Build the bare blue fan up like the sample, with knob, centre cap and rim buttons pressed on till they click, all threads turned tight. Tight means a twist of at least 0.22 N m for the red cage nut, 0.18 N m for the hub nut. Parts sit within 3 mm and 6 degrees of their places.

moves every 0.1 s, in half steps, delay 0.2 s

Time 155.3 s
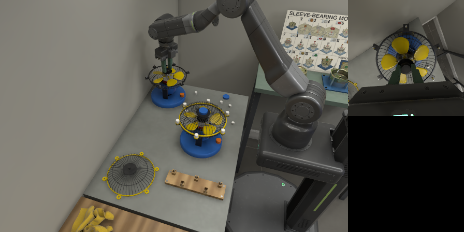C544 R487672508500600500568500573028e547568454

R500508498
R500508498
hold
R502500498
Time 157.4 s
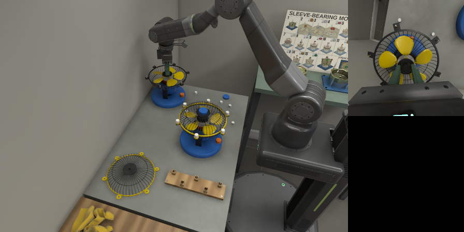C544 R487675509500600500498500400028e546569454

R504500496498614500500
R504500496498614500500
R504500496500614500500
R504500496498614500500
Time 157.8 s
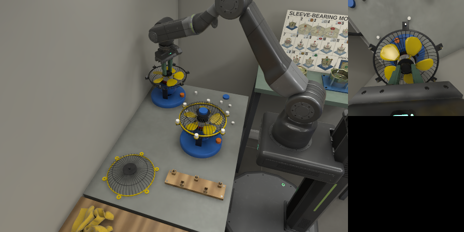C544 R487675509500600500418500443028e546569454

R502500496498614500500
R502500496498614500500
R502500496500614500500
R502500496500614500500
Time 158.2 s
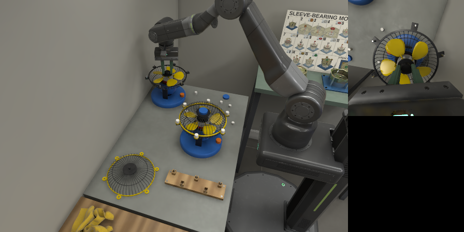C544 R487675509500600500403500523028e546569454

R502500496500614502500
R502500496500614502500
R502500496500614502500
R502500498500614500500
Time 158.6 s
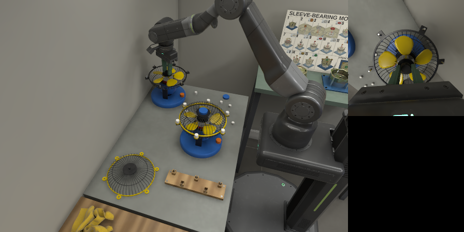C544 R487675509500600500452500588028e546569454

R502500498500606500500
R502500498500566500500
R502500496500526500500
hold
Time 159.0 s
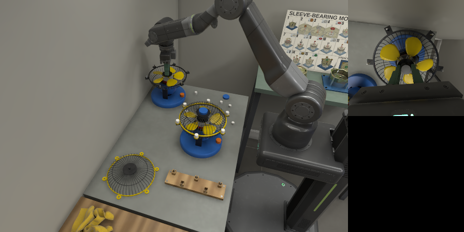C544 R487675509500600500527500596028e546569454

hold
R502500498500498500511
hold
hold
hold
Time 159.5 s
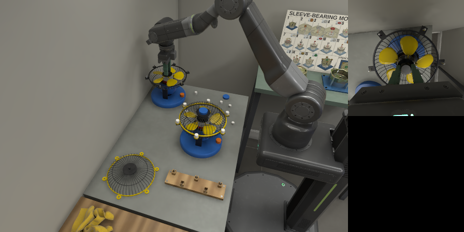C544 R487675509500600500532500595028e546569454

hold
hold
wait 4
R502498500500454502500
R502498500500408500500
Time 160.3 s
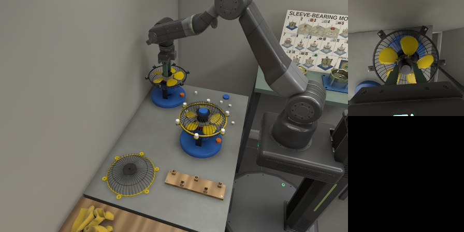C544 R487675508500600500531500595039e546569454

R502498498500388500500
R502498498500386500500
R502498498500386500500
R502498498500386500500
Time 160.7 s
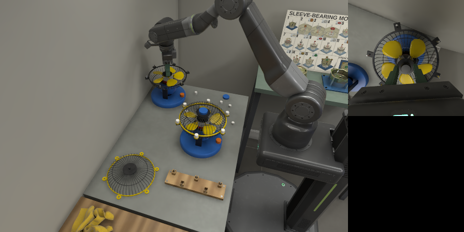C544 R487675509500600500479500598039e546569455

R502498498500386500500
R502498498500386500500
R502498500500386500500
R502498498500386500500
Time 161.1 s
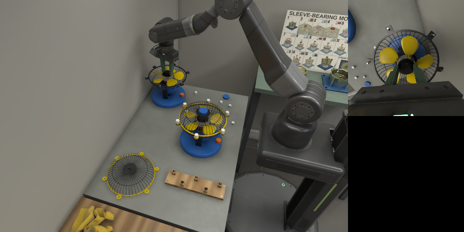C544 R487675509500600500408500540039e546569454

R502498498500386500500
R500498498500386500500
R500498500500386500500
R502500500500386500500
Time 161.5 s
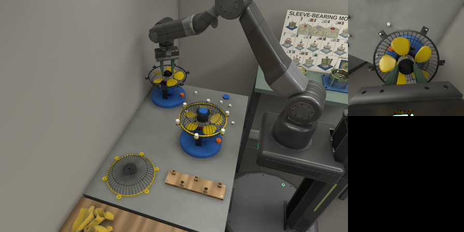C544 R487675508500600500405500469039e546569454

R502500498500386500500
R502498498500386500500
R502498498502386500500
R502498498502386500500
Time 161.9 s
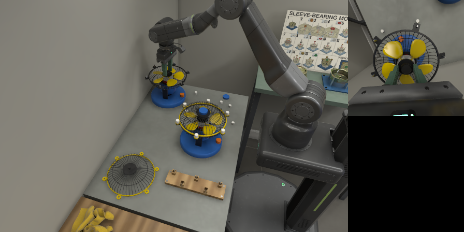C544 R487675509500600499470500405039e546569455

R502498498500386500500
R502498500500386500500
R502498500500386500500
R502498498500386500500
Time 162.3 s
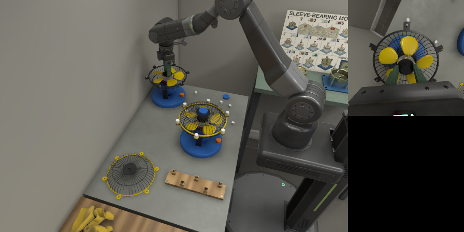C544 R487675508500600500541500409039e546569454

R502498498500388500500
R502498498500388500500
R502498498500386500500
R500498498500386500500
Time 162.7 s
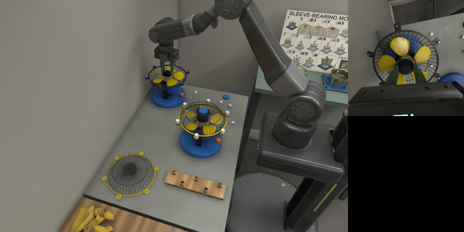C544 R487675509500600500598500479039e546569455

R500498498500386500500
R502500498500394500500
R502500500500432502500
R502498500500474502500
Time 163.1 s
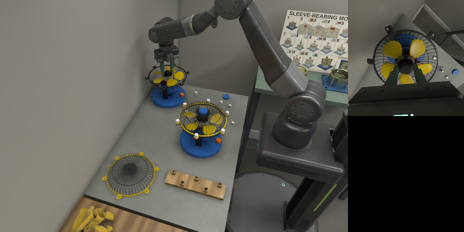C544 R487675509500600500581500558039e546569454

hold
hold
R502498498500500500461
hold
